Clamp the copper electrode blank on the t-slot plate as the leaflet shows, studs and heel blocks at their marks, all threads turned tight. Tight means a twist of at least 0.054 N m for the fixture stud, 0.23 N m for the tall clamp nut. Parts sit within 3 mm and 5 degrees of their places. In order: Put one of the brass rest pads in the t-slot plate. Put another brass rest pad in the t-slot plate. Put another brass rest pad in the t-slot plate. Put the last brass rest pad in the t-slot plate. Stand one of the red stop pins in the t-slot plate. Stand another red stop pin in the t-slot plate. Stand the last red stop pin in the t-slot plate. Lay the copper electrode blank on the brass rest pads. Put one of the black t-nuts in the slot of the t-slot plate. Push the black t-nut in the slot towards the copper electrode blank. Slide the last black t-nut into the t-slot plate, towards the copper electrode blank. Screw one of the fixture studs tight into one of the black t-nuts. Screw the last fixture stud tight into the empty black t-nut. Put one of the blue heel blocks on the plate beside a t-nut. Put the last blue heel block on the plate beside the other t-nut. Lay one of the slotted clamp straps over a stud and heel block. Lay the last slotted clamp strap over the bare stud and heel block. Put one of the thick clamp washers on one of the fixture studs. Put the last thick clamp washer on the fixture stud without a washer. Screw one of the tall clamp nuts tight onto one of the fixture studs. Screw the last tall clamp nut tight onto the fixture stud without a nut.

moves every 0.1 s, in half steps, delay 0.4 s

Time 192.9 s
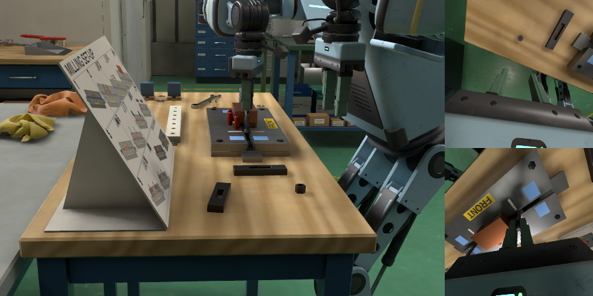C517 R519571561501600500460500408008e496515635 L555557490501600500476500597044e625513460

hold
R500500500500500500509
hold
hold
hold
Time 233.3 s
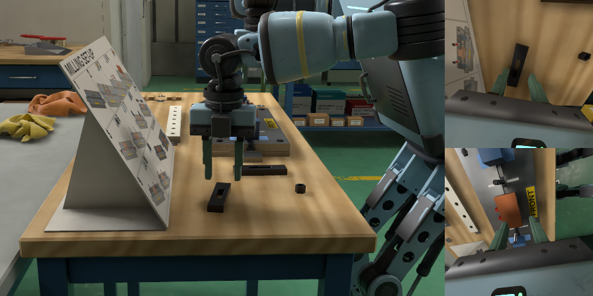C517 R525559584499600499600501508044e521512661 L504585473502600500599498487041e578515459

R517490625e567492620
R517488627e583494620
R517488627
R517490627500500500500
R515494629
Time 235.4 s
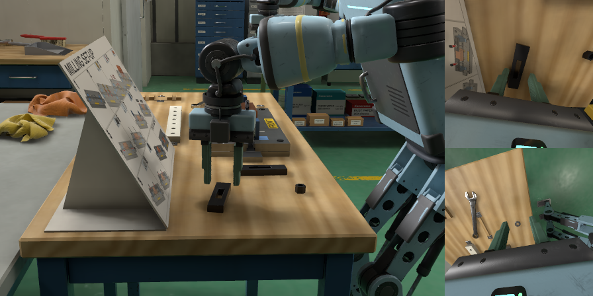C517 R538555686500600500600500508044e595510738 L504587472501600500599499487041e578515459

L498530500
L500520500
L500510500
L500504500500500502460
hold
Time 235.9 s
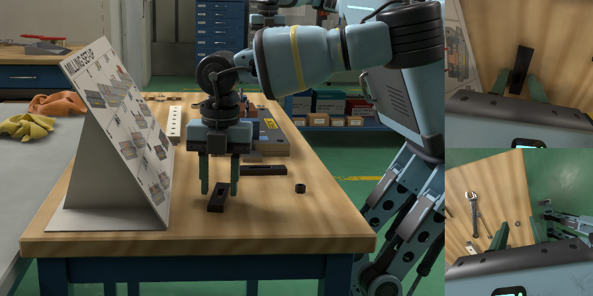C517 R538555686500600500600500508044e595510738 L503593473501600500599499487041e576518461

L500500500500500500500
hold
L500498500
L500492502
L500482504
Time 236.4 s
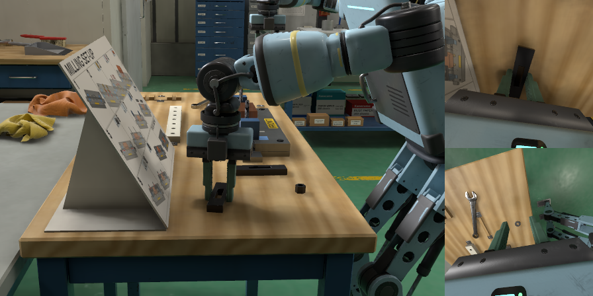C517 R538555686500600500600500508044e595510738 L503595473500600500599500487028e576519461

L504470518500498500500e500480498
L508466535
L510458561500496500500
L515456583500494500500
L518452599500494500500
L519452609500494500500e481478512
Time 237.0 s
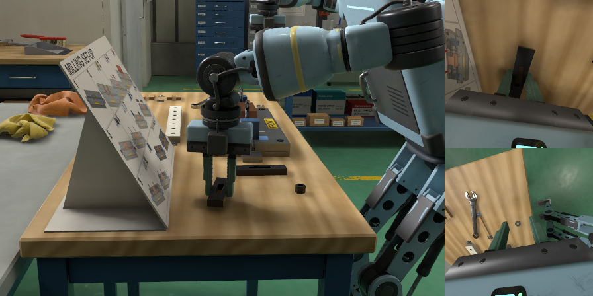C517 R538555686500600500600500508044e595510738 L503592474501600500599499487027e576517460

L520454613500494500500e472476519
L520456615502494498500e464478526
L520456615502494498500e459480532
L520456615500492500500e458480537
L522456612500492500500e456478541
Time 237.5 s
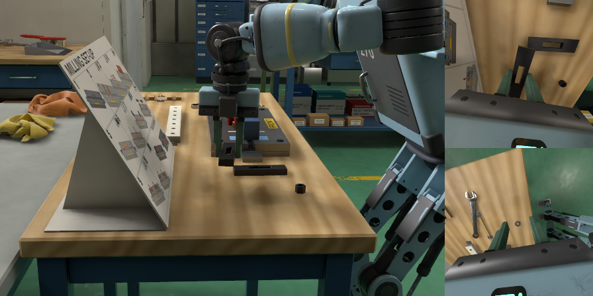C517 R538555686500600500600500508044e595510738 L507580497500600500600500492027e575512461

L521458610500494500500e453480547
L518464601500494500500e457478549
L515474591502494500500e461482548
L513486583502494500500e463490548
L514498577500494500500e465496548
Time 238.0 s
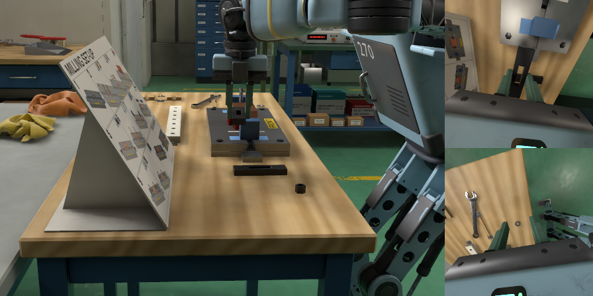C517 R538555686500600500600500508044e595510738 L513568528501600500600499499027e564506470

L510500561e472498541
L506504544500498500500e481498530
L504512522
L501514508
L500510502
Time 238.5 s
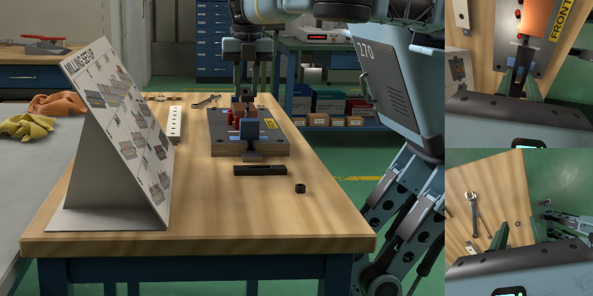C517 R538555686500600500600500508044e595510738 L517563553501600500600499505027e553502484

hold
hold
hold
L502502498
L502504498
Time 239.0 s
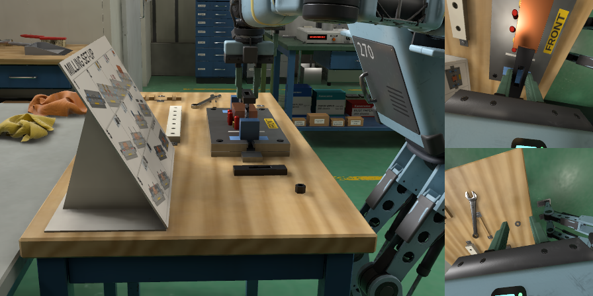C517 R538555686500600500600500508044e595510738 L518565559501600500600499506027e550503488

L502508500
L502508500
L500510500
L500510500
L500510500502498500500
L500508500
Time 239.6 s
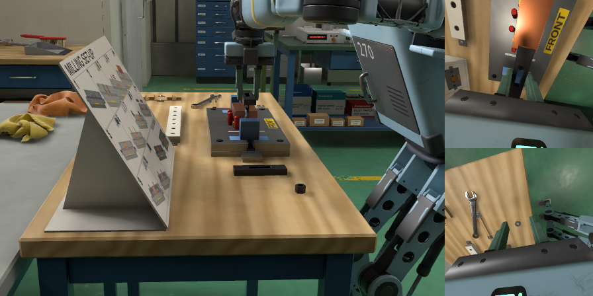C517 R538555686500600500600500508044e595510738 L519567559501600500600499506027e550504488

L500508500
L500508500
L500510500
L500510500
L500508500
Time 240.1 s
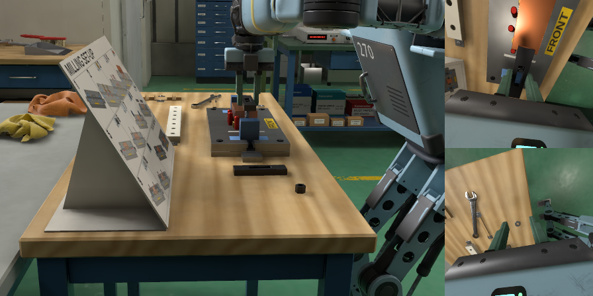C517 R538555686500600500600500508044e595510738 L519570559501600501600499506027e550506488

L500508500
L500508500
L500508502
L500508502
L500508500500500500512
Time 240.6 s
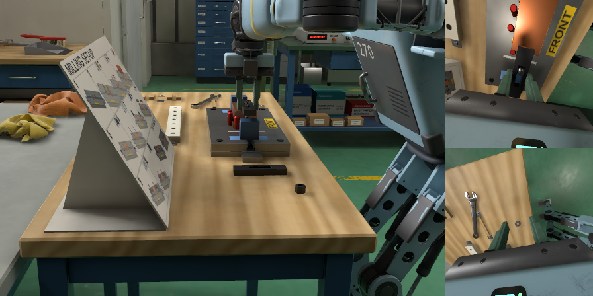C517 R538555686500600500600500508044e595510738 L519573559501600501600499506027e550508488

L500504500
L500502500
hold
hold
hold
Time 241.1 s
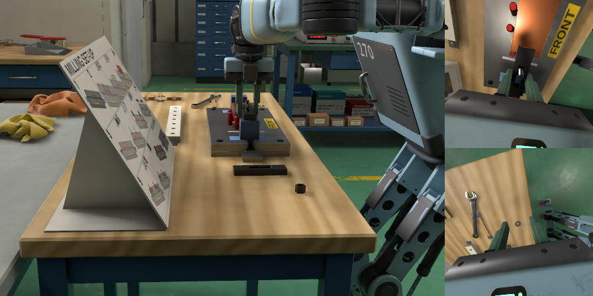C517 R538555686500600500600500508044e595510738 L519575559501600501600499506027e549509488

L502488500
L502476498
L500472496500494502500
L501474488500486500503e507480491
L505480469500470500500e516482478
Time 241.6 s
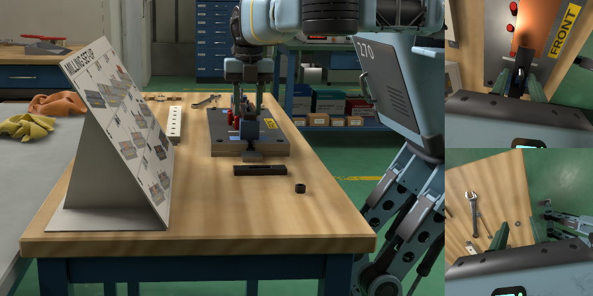C517 R538555686500600500600500508044e595510738 L519575559501600501600499506039e549509488

L507488447500454500500e530490457
L510494425500440500500e541496446
L511496410500430500500e552498436
L509504415500424500500e552500442
Re500502502 L508516425500420498500
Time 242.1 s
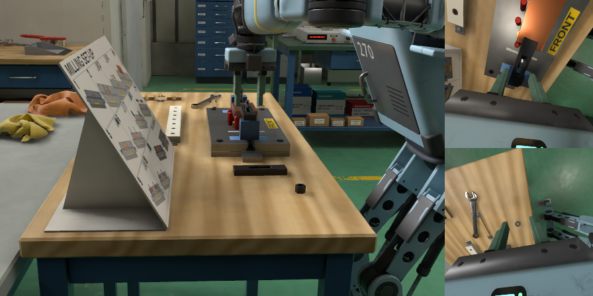C517 R538555686500600500600500508044e595510738 L519569556500600501598500518042e552505485

L509530427500418498500
L510546423500420498500
L510554419500426500500
L510560417500432500500
L507552431500442500500e540516474
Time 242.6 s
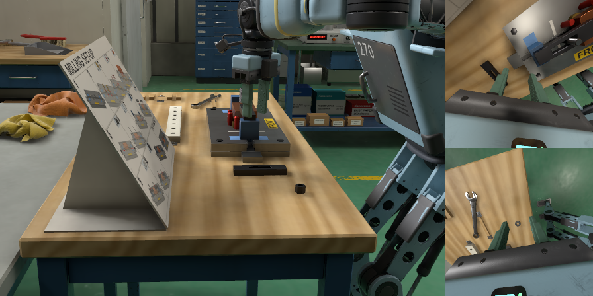C517 R538555686500600500600500508044e595510738 L522571532501600501560499580042e565505470

L505538451500454500500
L501528474498472500500
L501524492498488500500
L500514500
hold
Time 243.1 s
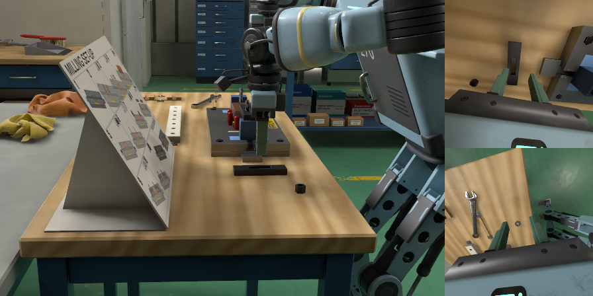C517 R538555686500600500600500508044e595510738 L524584513501600501504499600042e578512459

hold
L498510500
L496522500
L496528500
L498524500
L500514500
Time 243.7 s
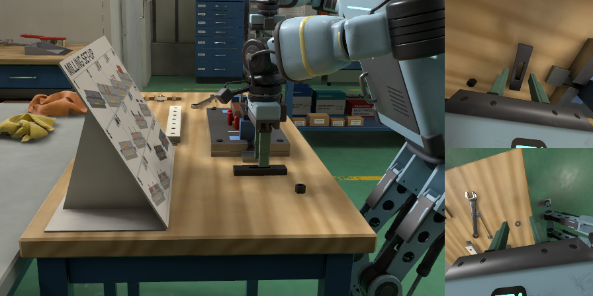C517 R538555686500600500600500508044e595510738 L524589510501600500491500600042e579514459

L500504500500500500460
L500500500500500500460
L500500500500500500460
hold
L500498500
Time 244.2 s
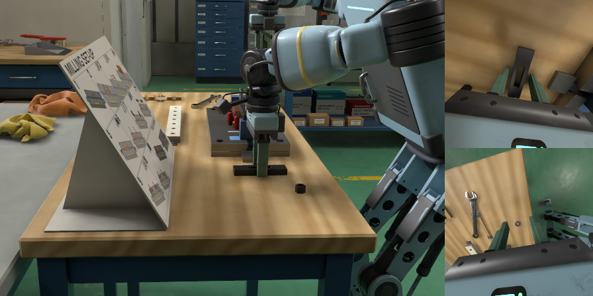C517 R538555686500600500600500508044e595510738 L524594510501600500491500600042e578516459

L500490502500502500500
L499480506502504500500
L498468518502512500500
L497456534500522500500
L494440557498530502500e468472521
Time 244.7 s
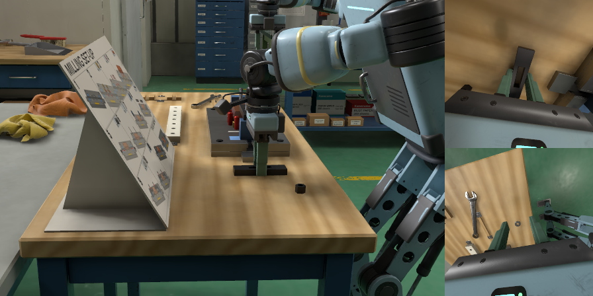C517 R538555686500600500600500508044e595510738 L524594510501600500491500600027e578516459

L493430573500534500500e457464531
L492424581500538500500
L494426583500542500500
L494436579500548500500
L493452573500550500500
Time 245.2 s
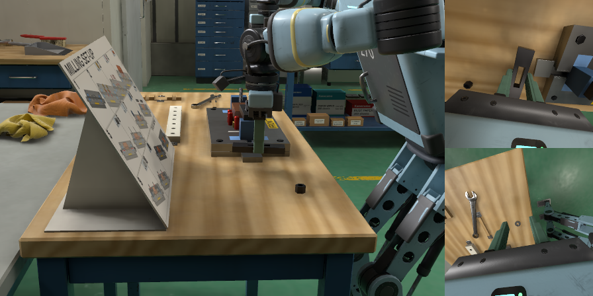C517 R538555686500600500600500508044e595510738 L523582519500600501510499599027e575513462

L492464579500550500500e451478555
L491470593500552500500e446480566
L490478600500552500500e445488574
L491486604502552500500e448494580
L489492612502552502500e449496592
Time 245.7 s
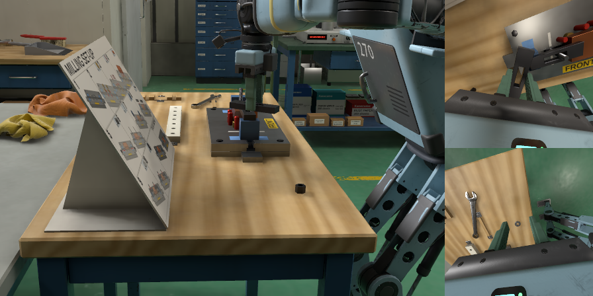C517 R538555686500600500600500508044e595510738 L521566541501600500551499586027e562505473

L488496622500550502500e451498606
L489500626500546500500e457502611
L491500624500544500500e467504610
L489498612502540502500e476508603
L492498597502536502500e485506592
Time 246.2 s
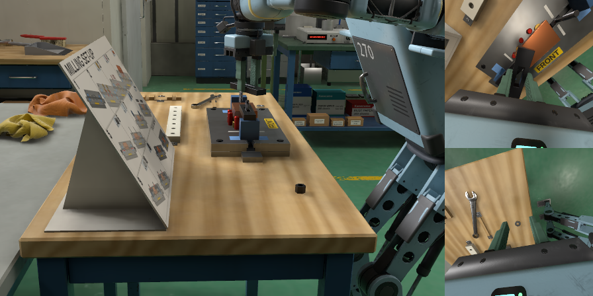C517 R538555686500600500600500508044e595510738 L519562566501600501583499555027e547501494

L493504571500530500500e493504571
L495506547500524500500
L496512522500514502500
L499516506
hold
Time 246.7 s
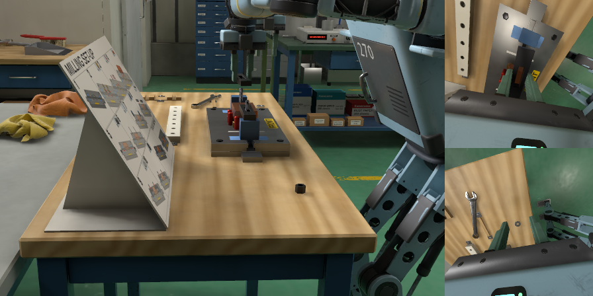C517 R538555686500600500600500508044e595510738 L516562598501600501598499518027e539503523

L500502500502500500500
L500498500
hold
hold
hold
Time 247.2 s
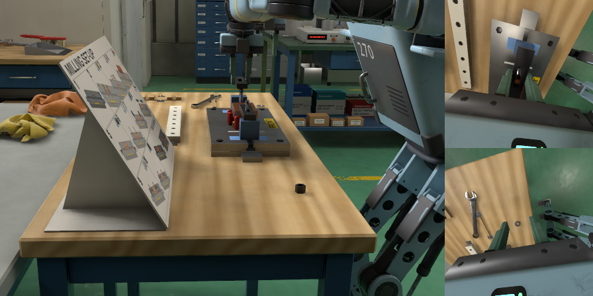C517 R538555686500600500600500508044e595510738 L516565604500600501600500506027e538505530

L500500500
L500504500
L502508500
L502510500
L500510500
L500510500
L500510500498500500500
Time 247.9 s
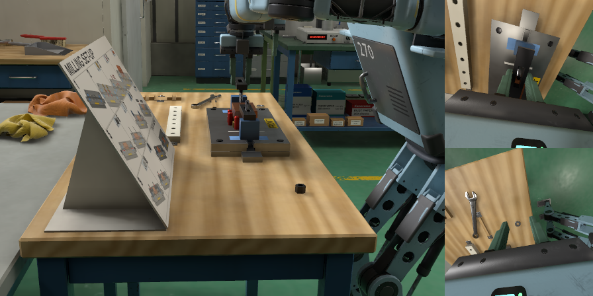C517 R538555686500600500600500508044e595510738 L516566604500600501600500506027e538505530

L500510500
L500510500
L500510500
L500510500
L500510500
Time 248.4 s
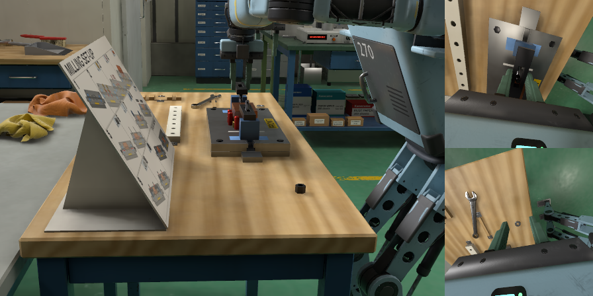C517 R538555686500600500600500508044e595510738 L516569604501600500600499506027e538507530

L500510500
L500510500
L500508500
L500508500
L500506500500500500512
